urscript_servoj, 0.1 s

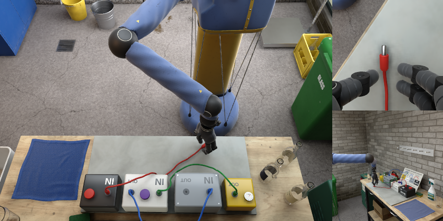R joints 90 38 -109 100 -70 -5 120, 764 -209 67, 3 1 -100, 86 52 3, 28, tips 0 -26 176, 15 24 178, -15 25 178. Torso joints 874. Base. Camera 1317 -385 1283, -53 -1 -85, 2 100 -2
servoj([1.5685, 0.6639, -1.8974, 1.7413, -1.2224, -0.0802, 2.0945])
rq_move(209)
set_thumb([0.000, -0.026, 0.176])
set_index([0.015, 0.024, 0.178])
set_middle([-0.015, 0.025, 0.178])
set_torso([0.874])
set_base([0.000, 0.000, 0.0000])

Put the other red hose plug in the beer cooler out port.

servoj([1.5680, 0.6633, -1.8972, 1.7387, -1.2232, -0.0751, 2.0885])
rq_move(208)
set_middle([-0.015, 0.026, 0.178])
set_base([0.000, 0.000, -0.0002])
